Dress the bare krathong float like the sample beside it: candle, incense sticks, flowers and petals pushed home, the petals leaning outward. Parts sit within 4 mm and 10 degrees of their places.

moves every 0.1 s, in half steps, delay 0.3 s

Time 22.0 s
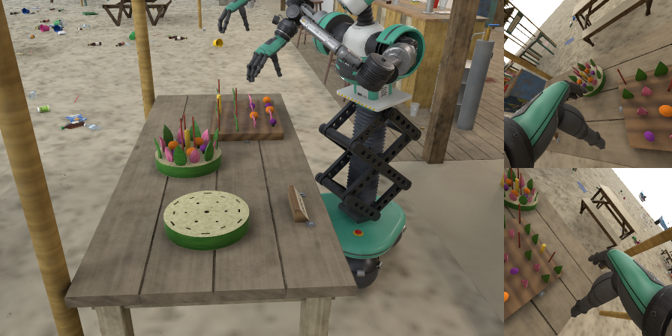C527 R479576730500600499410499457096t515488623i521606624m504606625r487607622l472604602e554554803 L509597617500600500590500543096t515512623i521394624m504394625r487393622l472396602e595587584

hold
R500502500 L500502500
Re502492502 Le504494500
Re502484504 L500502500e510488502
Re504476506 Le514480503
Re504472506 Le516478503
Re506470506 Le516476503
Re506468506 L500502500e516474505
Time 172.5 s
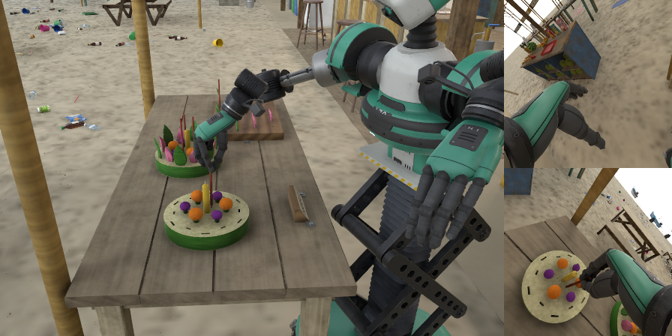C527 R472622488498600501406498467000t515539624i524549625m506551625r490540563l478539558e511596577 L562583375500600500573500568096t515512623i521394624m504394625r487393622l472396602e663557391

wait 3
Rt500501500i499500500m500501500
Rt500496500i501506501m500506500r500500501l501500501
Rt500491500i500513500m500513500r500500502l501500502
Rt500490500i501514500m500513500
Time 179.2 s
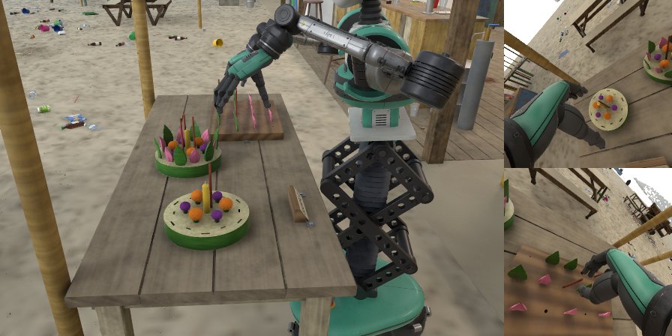C527 R483618664499600500402499521024t515527624i523566625m506567625r490540566l479539559e579587704 L493584496500600500598500517096t515512623i521394624m504394625r487393622l472396602e586557455

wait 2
R500506498500498498500
R498514496
R498524498498500498500
R498530500
R500528500
R502522500
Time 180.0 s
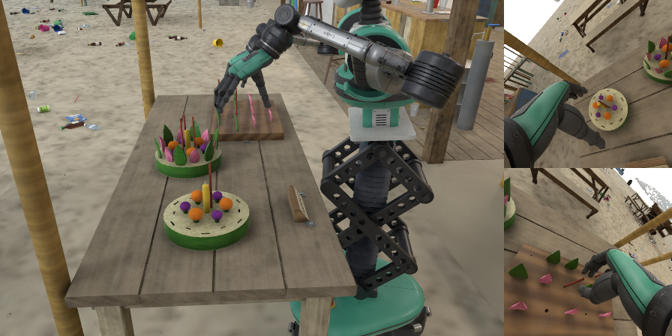C527 R483619663500600500402500520024t515527624i523566625m506567625r490540566l479539559e578587704 L493583496500600500598500517096t515512623i521394624m504394625r487393622l472396602e586557455

R502512500
R500504500
hold
Rt500502500i500498500m500498500
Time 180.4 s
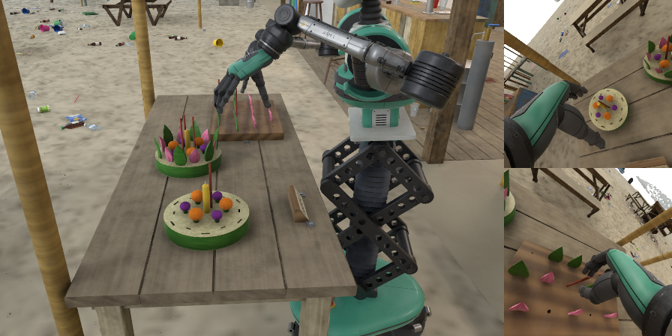C527 R483625663500600499402500520024t515527624i523566625m506567625r490540566l479539559e579589704 L493583496500600500598500517096t515512623i521394624m504394625r487393622l472396602e586557455

Rt500505500i500496500m500495500
Ri500496500
Rt500504500i500496500m500495500
Rt500504500i500496500m500495500
Ri500496500m500495500
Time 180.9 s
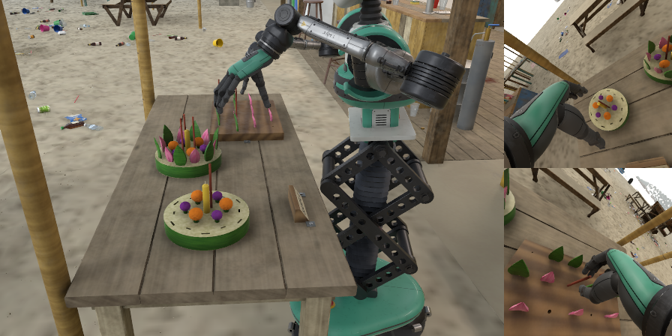C527 R483626663500600500402500520020t515529624i523564625m506565625r490540566l479539559e579589704 L493583496500600500598500517096t515512623i521394624m504394625r487393622l472396602e586557455

Rt500504500i500495500m500495500
Rt500504500i500495500m500495500
Rt500504500i500495500m500495500
Rt500504500i500495500m500495500
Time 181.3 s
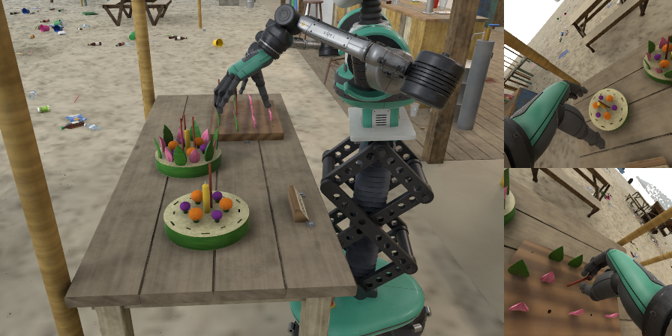C527 R483626663500600500402500520010t515534624i523559625m506558625r490540566l479539559e579589704 L493583496500600500598500517096t515512623i521394624m504394625r487393622l472396602e586557455

Rt500504500i500496500
hold
Rt500501499i500499499r500500499l500500499
Rm500500499r500500498
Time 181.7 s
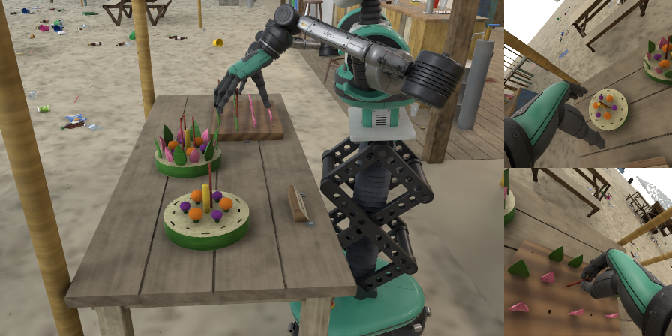C527 R483626663500600500402500520000t515538624i524553626m506552626r490540566l479539559e579589704 L493583496500600500598500517096t515512623i521394624m504394625r487393622l472396602e586557455

Rt500503499i499497499m500498499l500501498
R500498500r500500498
R500486500
R500472500
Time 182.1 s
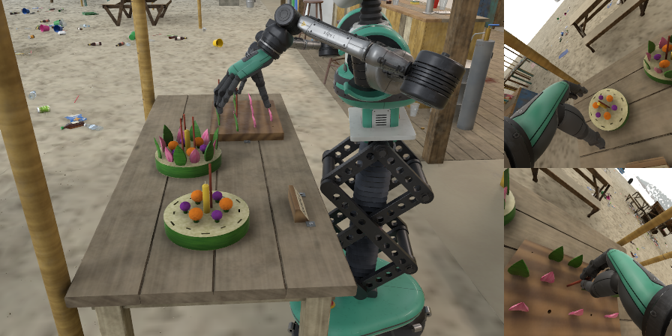C527 R483625663500600500402500520000t515539624i524552625m506551625r490540565l479539559e579589704 L493583496500600500598500517096t515512623i521394624m504394625r487393622l472396602e586557455

R500458498
R502448498
R500428496500498500500
R498408494500496500500
